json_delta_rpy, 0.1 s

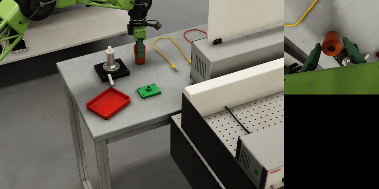R 1068 121 56, 0 0 -100, -42 -91 0, 66. Camera 222 -1301 1191, 39 66 -64, 84 -53 -3

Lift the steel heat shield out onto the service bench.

{"arm": {"position": {"x": -0.6, "y": 0.4, "z": 7.8}}}
